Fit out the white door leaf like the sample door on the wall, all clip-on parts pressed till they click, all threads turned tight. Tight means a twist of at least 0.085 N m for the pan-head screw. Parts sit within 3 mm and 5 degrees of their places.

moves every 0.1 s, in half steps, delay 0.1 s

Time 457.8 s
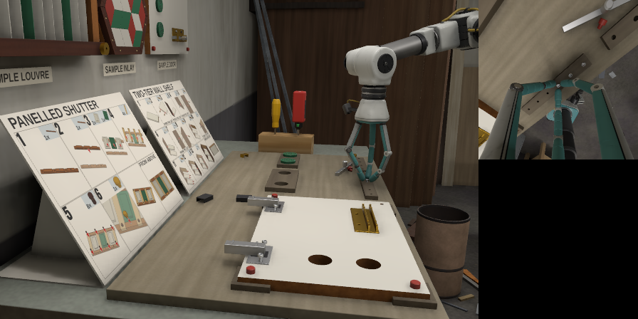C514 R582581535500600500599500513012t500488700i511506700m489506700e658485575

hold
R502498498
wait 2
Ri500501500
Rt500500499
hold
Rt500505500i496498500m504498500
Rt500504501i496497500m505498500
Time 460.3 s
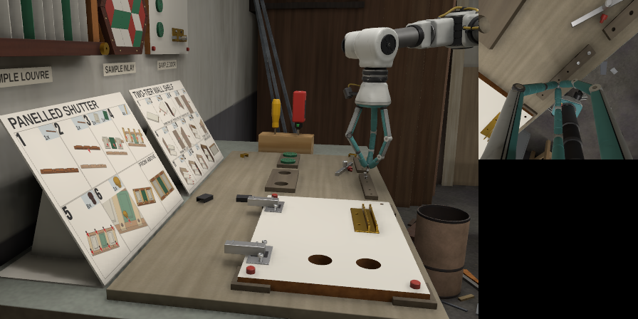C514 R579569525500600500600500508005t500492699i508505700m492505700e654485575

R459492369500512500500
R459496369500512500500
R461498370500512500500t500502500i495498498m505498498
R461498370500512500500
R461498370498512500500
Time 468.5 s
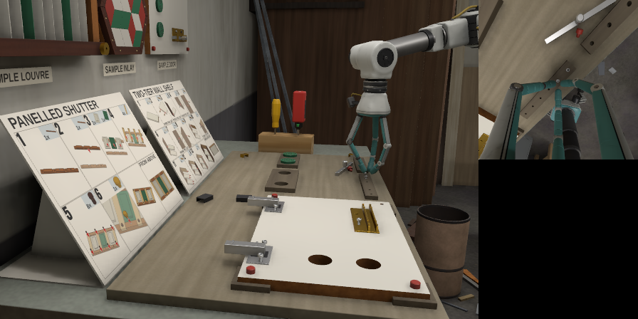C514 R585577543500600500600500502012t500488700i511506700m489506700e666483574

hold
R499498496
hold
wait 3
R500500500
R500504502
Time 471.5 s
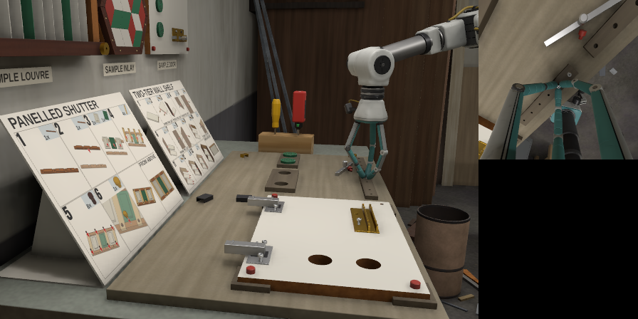C514 R584582544500600500600500502005t500492699i508505699m492505699e664484575

R501466496
R497456494500498500500e502504498
R479444477500494500500e480508501
R457438458500492500500e455512506
R432446436500488500500e411514504
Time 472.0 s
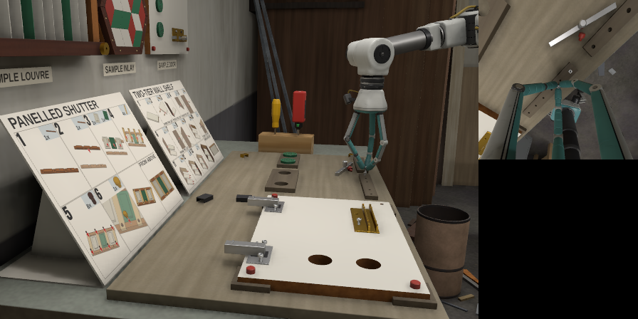C514 R582574542500600500600500504005t500492699i508505699m492505699e664484575

R414464420500488500500e385516502
R405484410500486500500e362522493
R400492406500488500500e360522487
R402496406500488500500e360524477
R402498406500488500500
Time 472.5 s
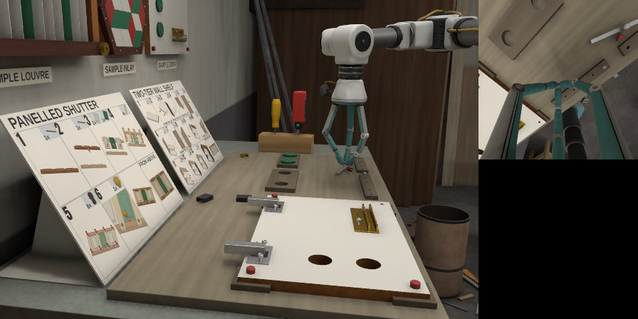C514 R565568527500600500599500513005t500492699i508505699m492505699e640488574

R404498406500486502500
R404498406500486502500
R404496406500488502500
R404496408502488502500e380516435
R402498408500488502500e386510430
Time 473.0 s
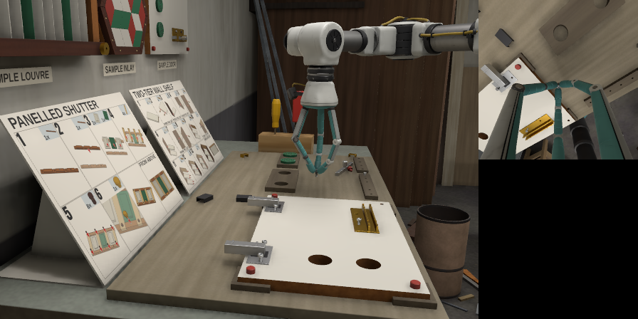C514 R543568507500600500598500522005t500492699i508505699m492505699e611493565

R406502408500486502500e397512427
R414512418500488502500e412514432
R429522430500490502500
R452530453500492502500
R472532472
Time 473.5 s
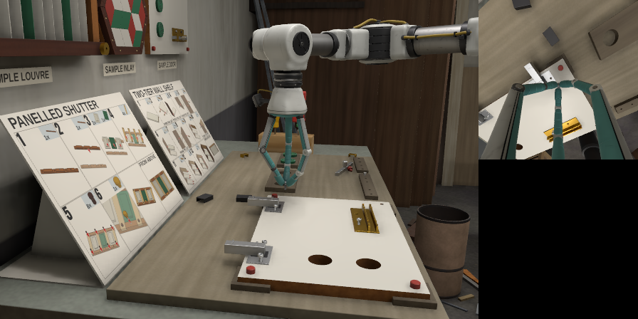C514 R522571488501600500595500531005t500492699i508505699m492505699e588496550

R490522486
hold
R502500498
hold
hold
hold
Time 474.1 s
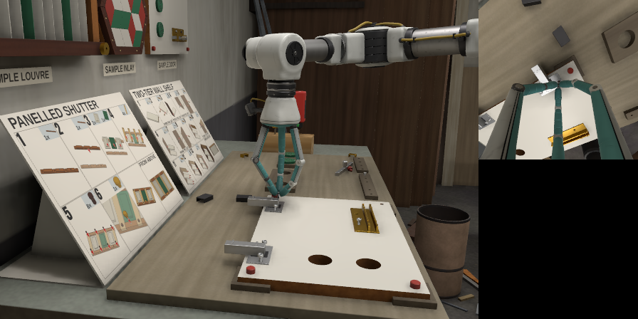C514 R519575486500600500594500533005t500492699i508505699m492505699e585497546

hold
R506496501
hold
Rt500502500i495498498m505498498
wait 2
R502500498
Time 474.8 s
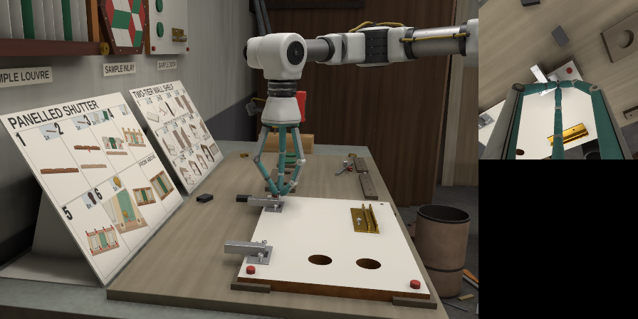C514 R520575486500600500594500533005t500491700i508505699m492505699e585497547

R500502500
R498506500
R498506500
R500506498
R502504498
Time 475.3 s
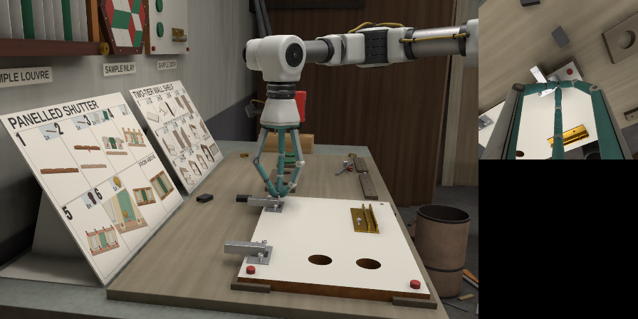C514 R519576486500600500595500533005t500491700i508505699m492505699e585498546

R502504498
R502504498
hold
R502502500
R502502500t500503499m504497499
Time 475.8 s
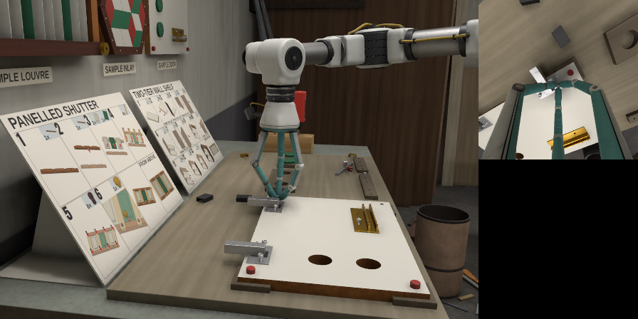C514 R519577486500600500595500533005t500491700i508505699m492505699e585498546

R502504500
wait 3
Rt500502499i498499499m502499499
Rt500501500i499500500m500500501
Rt500499500i501500500m499500500
Rt500498500i502501500m499501500
Rt500497500i502501500m498501499
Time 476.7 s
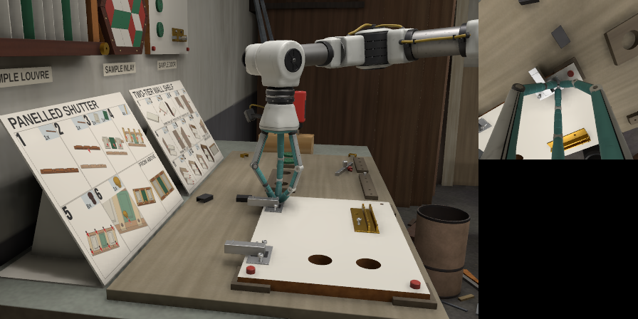C514 R519578486500600500594500533008t500490700i509505699m490505700e585499546

Rt500497500i503502500m497502500
Rt500497500i502501500
Rm499501500
R502494498
R502490498
R504484499
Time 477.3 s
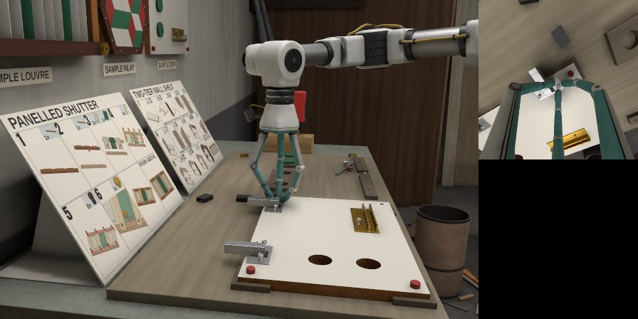C514 R519578486500600500594500533015t500486700i512507699m488507700e585499546

R505480497
R506482497
R505488497
hold
hold
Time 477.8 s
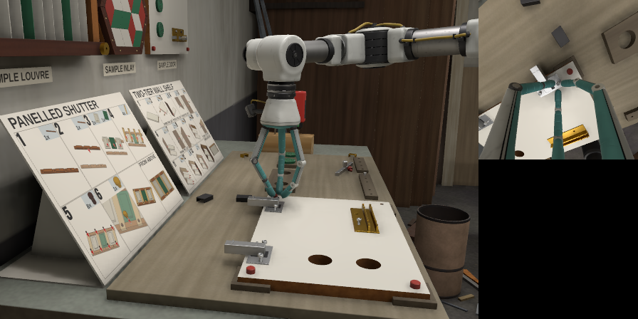C514 R519576486500600500594500533015t500486700i512507699m488507700e585498547

R502496498
hold
R508486503t500503499i497498499m504498499
R516466512502504500500t500507498i492495497m509495497
R536454531502508500500t500502499i498499499m503499499
R563454555500512500500t500498501i502502501m497502501
R584468576500514500500m495503502
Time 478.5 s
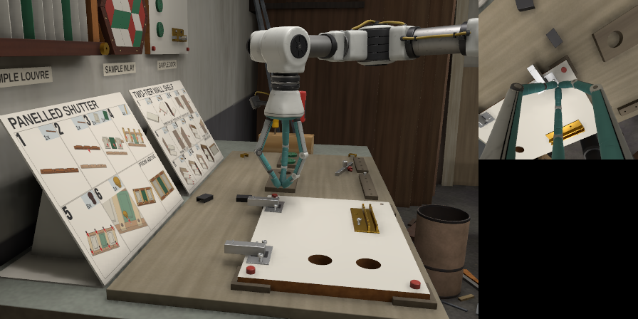C514 R521572488500600500595500531003t500491698i506504697m494503698e587496549

R597482590500516500500
R600492594500516498500
R600496594500516498500
R598496594500516498500
R598496592500516500500
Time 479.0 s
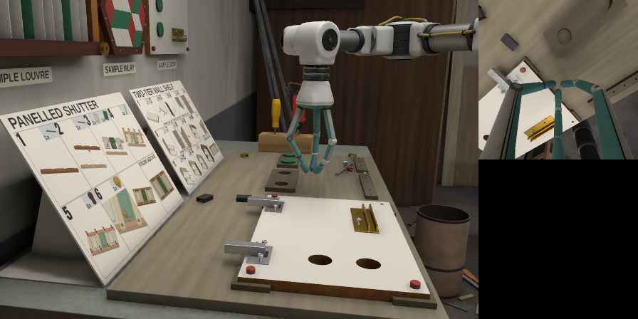C514 R540568507499600500598501520012t500488699i510506699m489506700e609493564

R600498592500516500500
R600498592500516500500e634478537
R600498592500516498500
R598496592500516498500
R598500592500516498500
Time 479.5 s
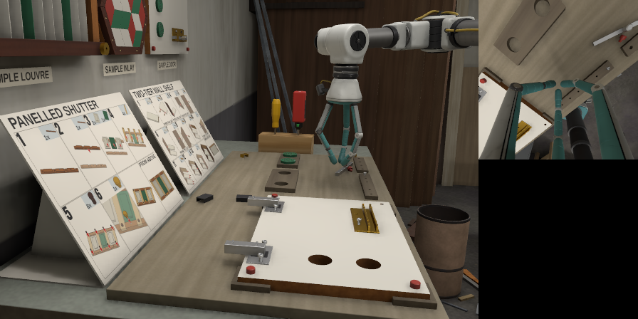C514 R563568529499600500600501507012t500488699i510506699m489506700e637488574

R598502592500516500500e637480501
R593514585500516500500e628486495
R581530574500514500500
R559540555500510498500
R536544533500508498500
